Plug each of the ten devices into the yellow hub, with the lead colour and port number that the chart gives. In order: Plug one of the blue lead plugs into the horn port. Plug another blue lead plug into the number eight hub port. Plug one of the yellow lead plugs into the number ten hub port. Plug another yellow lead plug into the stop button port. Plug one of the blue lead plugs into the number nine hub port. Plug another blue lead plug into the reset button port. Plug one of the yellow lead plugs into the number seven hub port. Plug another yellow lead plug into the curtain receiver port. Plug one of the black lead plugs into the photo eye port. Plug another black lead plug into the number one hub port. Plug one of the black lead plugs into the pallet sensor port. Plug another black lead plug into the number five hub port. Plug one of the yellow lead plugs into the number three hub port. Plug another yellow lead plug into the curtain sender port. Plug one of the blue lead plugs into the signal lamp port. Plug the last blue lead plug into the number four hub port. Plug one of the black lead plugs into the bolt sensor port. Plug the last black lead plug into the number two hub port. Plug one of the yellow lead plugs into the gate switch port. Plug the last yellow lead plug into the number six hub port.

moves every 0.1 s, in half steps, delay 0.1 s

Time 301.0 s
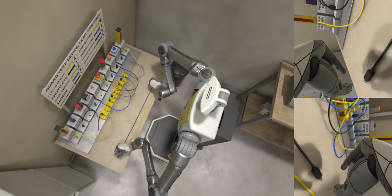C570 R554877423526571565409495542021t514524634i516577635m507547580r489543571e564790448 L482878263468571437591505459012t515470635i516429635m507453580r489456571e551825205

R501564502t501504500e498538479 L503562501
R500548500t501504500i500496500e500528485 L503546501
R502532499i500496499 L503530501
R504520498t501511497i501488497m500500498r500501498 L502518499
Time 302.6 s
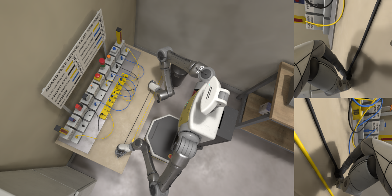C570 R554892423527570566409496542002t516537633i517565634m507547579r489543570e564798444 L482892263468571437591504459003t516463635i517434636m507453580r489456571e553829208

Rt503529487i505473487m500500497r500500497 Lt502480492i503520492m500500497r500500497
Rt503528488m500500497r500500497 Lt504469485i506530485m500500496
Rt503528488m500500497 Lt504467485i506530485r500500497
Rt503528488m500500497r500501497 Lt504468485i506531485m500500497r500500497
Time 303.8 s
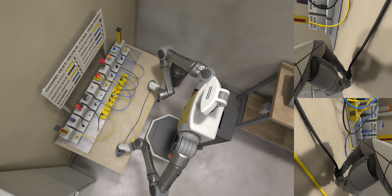C570 R552884422525573563410495542001t517539633i518564634m507548568r489546560e564790449 L482885265469573439592507461000t517460634i517436635m507452570r489455562e552827206

R448390490469512524500t503528488e519406550 L484396533541476509500t504468485r500498499e494504507
R436394488468512527500t503528488e523412544 L480398539541474509500t504468485e489514520
R421412484469510529500t503528487e520428531 L475410550543474508500t504468485e482528540
R407434475469510529500t503528487e509448516 L474426566543476510500t504468485e476540560
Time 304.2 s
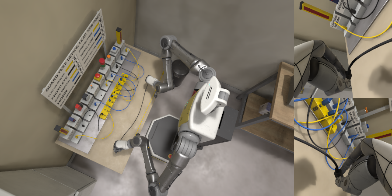C570 R541864419516587546414490550001t517539633i518564634m507549568r489546560e567775456 L478867272473585456596519478001t517460634i517436635m507452568r489453560e551828208

R397450468468510527500t503528487e500468504 L473442579541476511500t504468485e471550580
R393462463466510528500t503528487e495484498 L474454587541474509500t504468485e473552594
R392472461467512529500t503527488e491498493 L476466593543474508500t504468485e477550603
R391480459467510529500t503527488e486510488 L478474596543476510500t504468485e484544605
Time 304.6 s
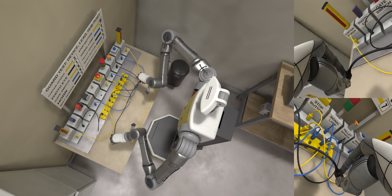C570 R519853412500597523421486560001t517539633i518564634m507549568r489546560e568767458 L472854289474594480596528504001t517460634i517436635m507451568r489453560e546838224

R393486459467510529500t503527488e485520485 L478482596541476511500t504468485e488540605
R392488457465510530500t503528487e483528481 L479486598541476511500t504468485e493534605
R392494457465510530500t503528487e482538477 L479490598543476510500t504468485e498528603
R391496458467510529500t503528487e479546472 L479494598543476510500t504468485e504522601
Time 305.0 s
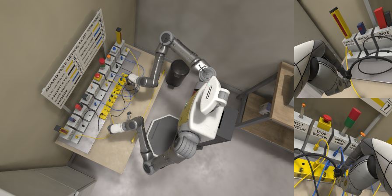C570 R491850401478598497430487570001t517539633i518564634m507549568r489546560e563772453 L466850314468594509590527534001t517460634i517436635m507451568r489453560e544848252

R391500458467510529500t503527488e477552466 L479498598543476510500t504468485e507516597
R391504457468512531500t503527488e476558460 L479502598543476510500t504468485e501508589
R390510462468512531500t503527488e476566454 L475510595543476510500t504468485e480496565
R388516461465510530500t503528487e484588446 L470520593543476510500t504468485i506532484e459484541
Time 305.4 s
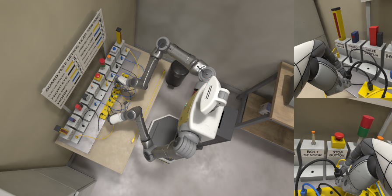C570 R465849392458588477439491579001t517539633i518564634m507549568r489546560e557783445 L461850337459586531580517558001t517460634i517436635m507451568r489453560e543850270

R396536470469510529500t503528487e503626436 L464542574541478509500t504468485e457480521
R412564487473510524500t503528487e515642424 L459568548535482507500t504468485e480490515
R438584503484506518500t503527488e518622425 L467580525524488505500t504468485e500500511
R466590508493504509500t503527488e518596429 L479578511t504468485
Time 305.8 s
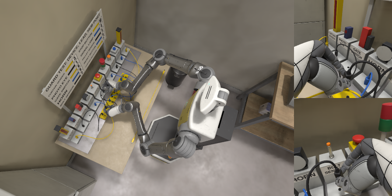C570 R443858387442573463445499583001t517539633i518564634m507549568r489546560e558807431 L452860352448573546569503572001t517461634i517436635m507452568r489453560e539848275

R487580505498502505500t503527487e515572439 L490566502t504467485
R498562501t503528487 L497552497t504468485
R503540501t503528487 L499532498t504468485
Rt503527488 Lt504467485
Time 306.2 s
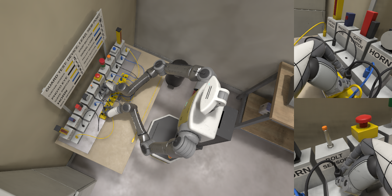C570 R439872388440571462445499584001t517539633i518564634m507549568r489546560e560816423 L449872353447571547568502573000t517460634i517436635m507452568r489453560e540848275

Rt503527488 Lt504467485
Rt503527488 Lt504467485
Rt503527488 Lt504467485
Rt503527488 Lt504467485
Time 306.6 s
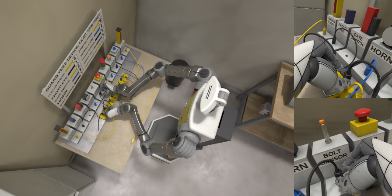C570 R439874388440570462446498584001t517539633i518564634m507549568r489546560e560818422 L449874353448571547568502573000t517460634i517436635m507452568r489453560e540848275

Rt503527488 Lt504467485
Rt503527488 L504500498t504467484
Rt503527488 Lt504467484
Rt503527488 Lt504467484
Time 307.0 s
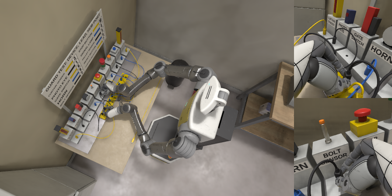C570 R439874388440570462446498584001t517539633i518564634m507549568r489546560e560818422 L450874353448571547568502573000t517460634i517436635m507452568r489453560e540848275

Rt503527488 Lt504467485
R502498499t503527488 Lt504467485
Rt503527488 Lt504467485
R502502499t503527488 L502502499t504467484
R504506500t503527488 L502506499t504467484
R504510500t503527488 L503510501t504467484
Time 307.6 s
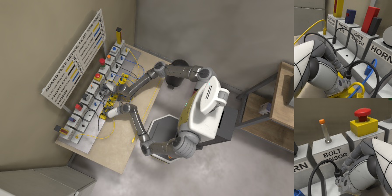C570 R439875388440571463446498584001t517539633i518564634m507549568r489546560e560818422 L450875353448571547568502573000t517460634i517436635m507452568r489453560e540848275

R502512499t503527488 L503512501t504467484
R502512499t503527488 L502514499t504467484
R502512499t503527488 L502514499t504467484
Rt503527488e501512487 Lt504467485
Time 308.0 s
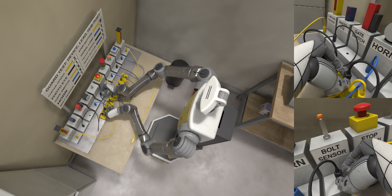C570 R439878388440571463446498584001t517539633i518564634m507549568r489546560e561819420 L449877353447571547568503573000t517460634i517436635m507452568r489453560e541849275

Rt502527488 Lt504468485
R502502499t502527488 Lt504468485
Rt502527488 Lt504467484
Rt502527488 Lt504467484
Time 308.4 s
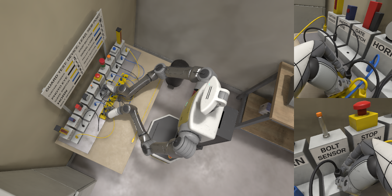C570 R439878388440570463446498584001t517539633i518564634m507549568r489546560e561821419 L450878353447571547568503573000t517460634i517436635m507452568r489453560e541849275

R502508499t502527488 L501508502t504467485
R502516499t502527488 L501516502t504468485
R504520498t502527488 L502520499t504468485
R502524499t502527488 L500524500t504468485
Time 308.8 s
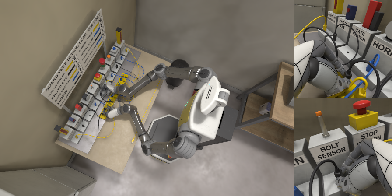C570 R439879388439570463446498584001t517539633i518564634m507549568r489546560e561821418 L450879353447571547568503573000t517460634i517436635m507452568r489453560e541849275

R499524498t502527488e502514480 L498522501t504468485
R501518497t502527488 Lt504468485
Rt503527488 Lt504468485
Rt503527488 Lt504468485
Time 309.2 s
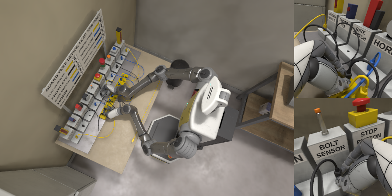C570 R439880388439570462446498584001t517540632i518564634m507549568r489546560e562823416 L450880353447570547568503573000t517460634i517436635m507452568r489453560e541849276

R502516499t503527488 Lt504468485
R502514499t503527488 L500514500t504468485
R502504499t503527488 L500504500t504468485
R502492499t503527488 L500492500t504468485
R502492499t503527488 L501492502t504468485
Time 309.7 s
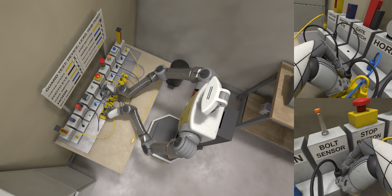C570 R439880388440570462446498584001t517539633i518564634m507549568r489546560e562823417 L450880353448571547568502573000t517460634i517436635m507452568r489453560e541849275

Rt503528487 L503492501t504467484
Rt503528487 Lt504467485
Rt503528487 Lt504467485
Rt502521491i503479491 Lt504468486i506532485
R504496498t501507498i501493498 L503496501t502477491i504524490m500500502r500501502
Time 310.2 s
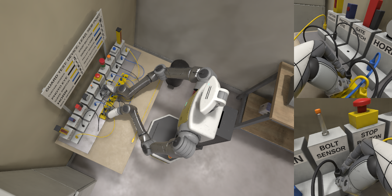C570 R439880388440571463446498584001t517539633i518564634m507549568r489546560e562823418 L449880353448571547568502573000t517460634i517436635m507452568r489453560e541849275

R504498498t500499500i501500500 L503498501t500495497i501507497m500500505r500503507
Ri501501500 Lt499508500i499495500m500503509r500501507e491494499
Rt500499500 Lt498510500i495493500m500502509r500503508
Ri500500499 Lt498510501i497493500m500502505r500501505
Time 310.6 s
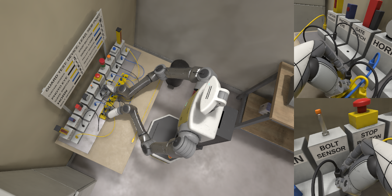C570 R439880388440570463446498584004t517538633i518567635m507549568r489546560e562822418 L449879354447571547568503573004t516464634i518433635m507454575r489455567e541849275

R504496500t500497500i500502500 L503498497t499508501i498496500m500500502
R510482504t498491500i499507500m500499504r500499503 L506490493t499505500i498498500m500499502
R517462510t498489501i499512501m500498507r500498506 L511478489
R529436518t498491501i499509501m500498508r500497507e513476555 L518458486t500501500
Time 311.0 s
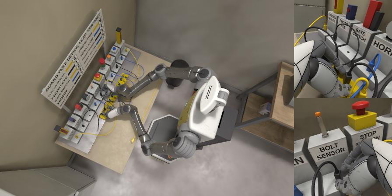C570 R440877389440571463446498584011t516532633i517571634m507548570r489545561e563822419 L450878353448571547568502573015t515473634i516429635m507454579r489456571e541849275

R538414523502500499500t499495501i499504501m500500507r500498507e518464573 L523444482t500499500
R552402530508498494500i500499500m500500505r500500505e517448582 L524432481490506498500i500501500
R563402536516494487500m500500504r500500504e517434586 L524426481479512496500t500497500
R583426543524490479500t500499500i500499500e525430585 L526422478467518494500
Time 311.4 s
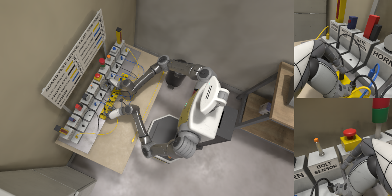C570 R452857396443575466445495583020t514525634i517577635m507547579r489543570e569811439 L455864348451575544572507569015t515472634i516428636m507453580r489456571e541849270

R603456547528488475500r500500501e537434582 L530426474462522492500
R613476552532488473500e545440574 L540442466459522491500t500499500
R617486555532488473500e545444565 L548460455459522491500
R617492555531488471500e547446558 L556474448459524489500
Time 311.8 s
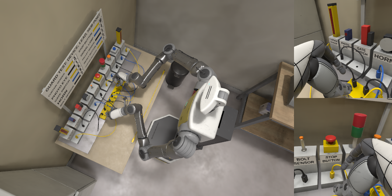C570 R472851405458588479438489577021t514524634i516577636m507546580r489543571e576802452 L462853342459586530581519556013t515470634i516429636m507453580r489456571e536846266

R616494553531490471500e548448551 L557484445457524490500
R615498551532490473500e547450543 L557492445457522492500
R616502553534488472500e548450541 L559498444459522489500
R614504554533488471500 L559502444459522489500e511500465
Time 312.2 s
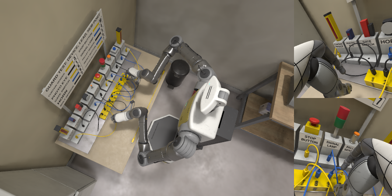C570 R498850417476597498429484569021t514524634i516577636m507546580r489543571e587791463 L475850329468594508590528534013t515470634i516429636m507453580r489456571e534844256

R616504553531490471500 L559506444459524489500e533512475
R619506554531490471500 L560508446457524490500e546518480
R618508552532490473500 L560510446457522492500e550518481
R616512553534490472500 L560516446459522491500e556518478
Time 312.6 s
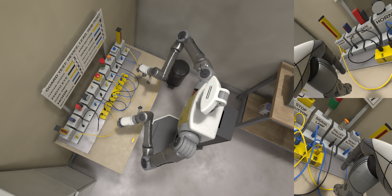C570 R523851430494598519421484559021t514524634i516577636m507546580r489543571e599782470 L487851317473595484596528508013t515470634i516429636m507453580r489456571e540846249

R616516553533490471500 L559522444459522489500e561518474
R615522551531490471500 L555528446459522491500e564514473
R615528551532490473500 L554534449459522491500e568512471
R615534551534490472500 L552544454457522492500e573508471
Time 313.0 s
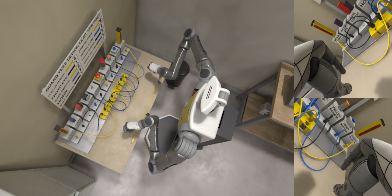C570 R549855442510590542414487549021t514524634i516577636m507546580r489543571e612778474 L499856304474588460596521484013t515470634i516429636m507453580r489456571e553849243

R612544548532490473500 L546556459459522491500e573506473
R602560546530490474500 L536568467462522492500e573504478
R591574540529492477500 L528572475465520493500e565504485
R561574526518496486500 L518564486479512496500e542500491
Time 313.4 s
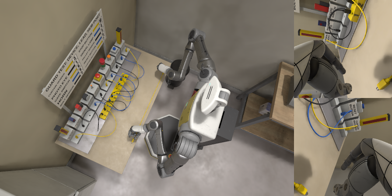C570 R575868454523573564408494539021t514524634i516577636m507546580r489543571e623782474 L509870295470573438592506462013t515470634i516429636m507453580r489456571e572851236

R531566513 L508550492
R512538503 L502526495
L500508496
hold
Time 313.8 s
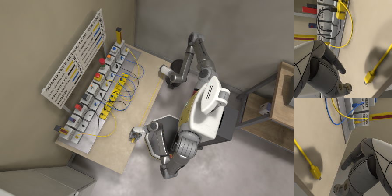C570 R579877456524571566408495538021t514524634i516577636m507546580r489543571e623787473 L509877294469571437592504460013t515470634i516429636m507453580r489456571e575851234

R500498496
R498504496t500502500i500498500 L501504497
R498532494t501505500i500495500 L500532496
R497558493i500495500 L501560493498498501500
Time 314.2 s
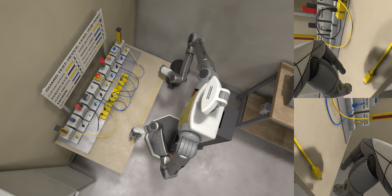C570 R579880456524571566408496539018t515526634i516575636m507546580r489543571e623789472 L509880294469571437592504461013t515470634i516429636m507453580r489456571e576851234

R499560494t501504500i500495500 L501560493
R500546496t500506499i500493499m500501499r500500499e484530487 L502546495
R502530495500500500500t500500501i500498500m500501500r499500500 L502532495
R500518496t500502499i500497499r499500500 L501522497
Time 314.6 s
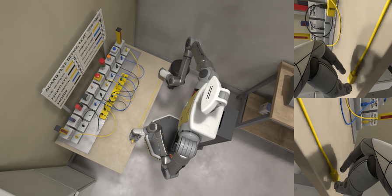C570 R578890455525571566408496539010t515531634i517569635m507547579r489543571e620796469 L510890293470570436592504461013t515470634i516429636m507453580r489456571e577851234

R501508497t500499500i500502500r500500501 L501510497
hold
hold
hold
hold
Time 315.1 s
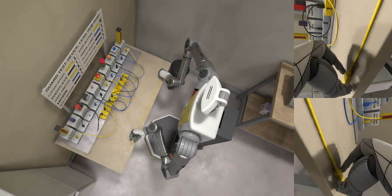C570 R578892455525571566408496539011t515531634i517570635m507548580r489543572e620798469 L510892293470570436592504461013t515470634i516429636m507453580r489456571e577851234

hold
R501496497
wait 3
Rt500502500i499498500 Lt501497500i501504500
Rt501504500i500497500 Lt501495500i501506500
Ri500496500
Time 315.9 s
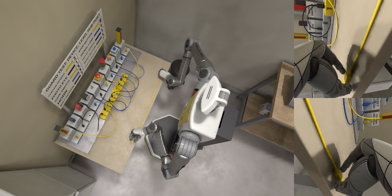C570 R578892455525571566408496539010t516532634i516569635m507548580r489543572e620798469 L510892293470570436592504461010t515469634i517430636m507453580r489456571e577851234

Rt500503500i500496500 Lt501496500i501506500
Rt500503500i500496500 Lt500496500i500506500
Ri500496500 Lt500496500i500506500
Rt500503500i500496500 Lt501494498i501507497
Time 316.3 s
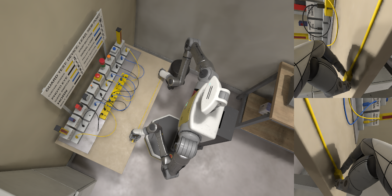C570 R578892455525571566408496539004t516536634i517565635m507548580r489543572e620798469 L510892293470570436592504461004t516465635i517436636m507453580r489456571e577851234

Rt500505498i501494498r500500499 L501500497t502481493i504519492m500500497r500500498
Rt501518494i503482493m500500497r500500497 Lt504470487i506529485r500500497
Rt503529487i505472486 Lt504467485i506531484m500500496r500500497
Rt504531486i506471485m500500496r500500497 Lt503468486i505532484m500500497r500500497
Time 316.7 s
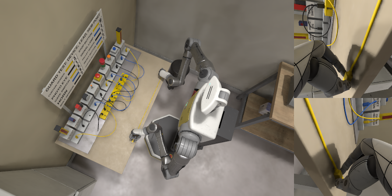C570 R578892455525571566408496539002t516537634i517563635m507548579r489543571e620798469 L510892293470570436592504461001t516463634i518438635m507453578r489456569e577851234

Rt504531486i506470485m500500497r500500497 Lt503468486m500500497r500500497
Rt503530487m500500497r500500497 Lt503468486m500500497r500500497
Rt503530486m500500497r500500497 Lt503468486m500500497r500500497
Rt503531486m500500497r500501497 Lt504468485m500500497r500499497
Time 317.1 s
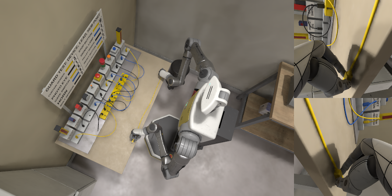C570 R578892455525571566408496539001t517538633i517562635m507548575r489543567e620798469 L510892293470570436592504461001t516463634i518438635m507453574r489456565e577851234

R494478496499502503500t503531486m500500497r500501497 L498482501504500498500t504468485m500500497r500499497
R483442492498504505500t503530486m500500497r500501497 L492452508508498499500t504468486m500500497e486500504
R466412491491510515500t503530486m500500497r500501497 L482424514517494499500t503468486m500500497r500499498e482502510
R448396490483520527500t503530486m500500497 L468408518530490498500t503468486m500499498e481506517
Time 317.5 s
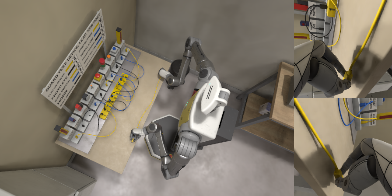C570 R576884454524573564409494541001t517538633i517563635m507548571r489545562e621792471 L508885295471573439592505462001t516462634i518438636m507453570r489455562e576851235

R430394489481526536500t503530487m500501497r500501499 L454404520539488499500t503468485m500499498r500499499e476508525
R420402486480528539500t503530487r500502499 L444408522540488498500t503468485r499499499e467508534
R412414477480528539500t503530487 L434416524542486497500t503468485e457508542
R405430460480526539500t503530487 L427426527543486499500t503468486i506532483e451508547
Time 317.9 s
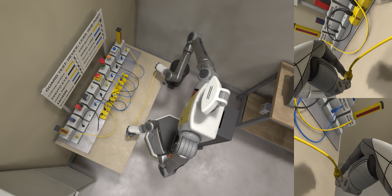C570 R562865452515585551420480557001t517538633i517563635m507549568r489546561e620784473 L500868300476587457595512472001t516462634i518438636m507452568r489454560e571852239

R400448445480526539500t503530487 L417438531543486499500t503469486e446506551
R399460437480528539500t503530486 L412450533543486499500t503469486
R401468431480528539500t503530486e419556463 L408460535543488499500t503469486
R405476425480526539500t503530486e418560455 L406468536541488500500t503468486
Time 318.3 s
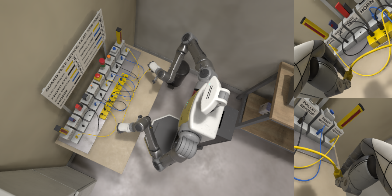C570 R537853439495594533445470578001t517538633i517563635m507549567r489547560e604793468 L480854309483598488598516488001t516462634i517438635m507452568r488454560e557853253

R405482421480526539500t503530487e418564446 L406478536541486500500t503468486
R407486420480526539500t503530487e417560438 L405484538544486501500t503469486
R407490420480526539500t503530487e395516443 L405488538544486501500t503469486
R408492417480526539500t503530487e379476445 L405494538543486499500t503468486e459488541
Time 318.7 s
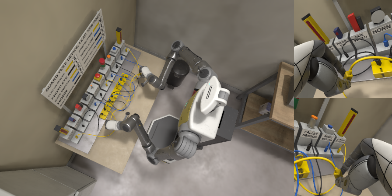C570 R515850422473594521471471591001t517538633i517563635m507549567r489547560e585803456 L459850319484597517599515503001t516462634i517438635m507452568r488454560e548852264

R406494418480526539500t503530487e388482437 L404498539543486499500t503468486e451480519
R406498418478528540500t503530486e415514423 L404502539544486501500t503468486e452480516
R405504419478528540500t503530486e442558410 L405512536544486501500t503469486e462484527
R404510423478526540500t503530486e471594391 L407522537544486501500t503468486e460482519
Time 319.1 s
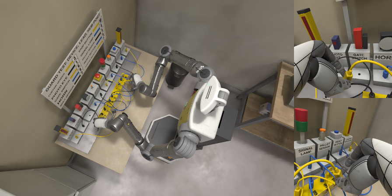C570 R495849407453587516495479598001t517538633i517562635m507549567r489547560e568802445 L441849329484589542598510515001t516462634i517438635m507452568r488454560e540848268

R409528439480524539500t503530487e495608382 L419540535539486501500t503468486e471486519
R414554461482520534500t503530487e511602382 L433566526533486501500t503468486e480490515
R434576483489514524500t503530487e523586397 L453582518524490501500t503468486e488494507
R460586502t503530487e525562426 L472586512t503468486e494496511
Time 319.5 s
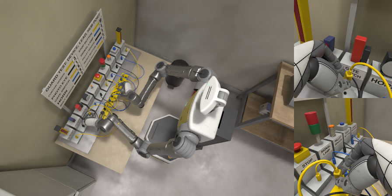C570 R473855394435574514517496599001t517538633i517563635m507549567r489547560e564822421 L422857337480574564596503526001t516462634i517438635m507452568r488454560e533845272

R484578509t503530487e518534462 L489572505503498503500t503468486e500500515
R498562510t503531486i506469484e510516483 L499554503t504467485i507533483
R502540506t503531486 L503536501t504467485
R503518503t503531486 Lt504467485
